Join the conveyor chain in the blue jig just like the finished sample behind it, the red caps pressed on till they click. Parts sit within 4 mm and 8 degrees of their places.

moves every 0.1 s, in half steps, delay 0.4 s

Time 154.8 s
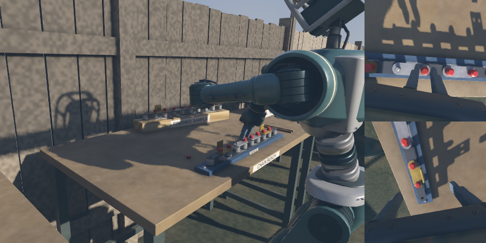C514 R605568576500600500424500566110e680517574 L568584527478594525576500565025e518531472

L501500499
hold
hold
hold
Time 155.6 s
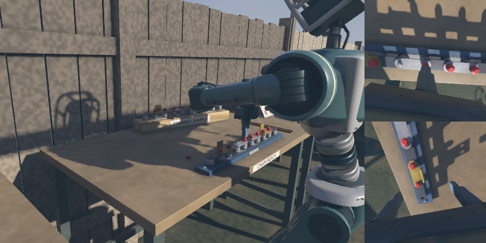C514 R604568576500600500424500566110e680517574 L569583526500600500576500565000e518533472

L500510500
L499514501
L499520501
L500528500
L499532501
hold
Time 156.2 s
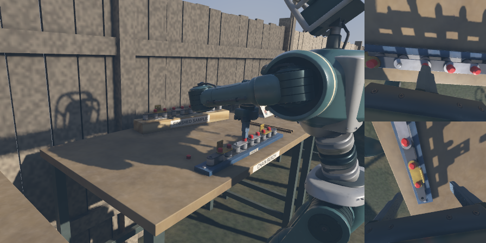C514 R604568576500600500424500566110e680517574 L569584526500600500576500565000e518533472

L497530500
L497514500
L494496500
L476484492500506500500
L453478483500514500540
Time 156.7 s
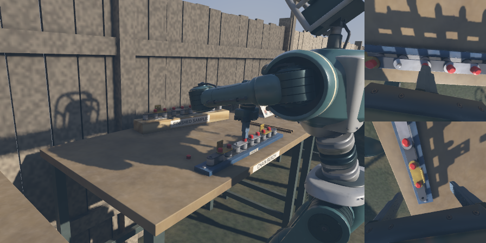C514 R605568575500600500424500566110e680517574 L569584526500600501576500565000e518533472

R499498499 L424486471500524500500
L399498462500532500500
L386508457500534500500
R500500500 L384512456500534500500
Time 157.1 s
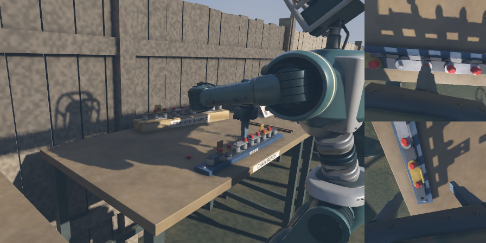C514 R605568576500600500424500566110e680517574 L566583526500600500577500564000e516532470

L385514458500536500500
L386516457501536501500
L388520458501534501500
L395526460499534501500
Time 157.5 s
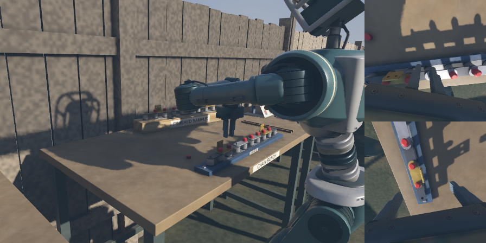C514 R604568576500600500424500566110e680517574 L546582518500600500589500546025e505530455

L417532470499526501500
L445532480500518500500
L471520488
hold
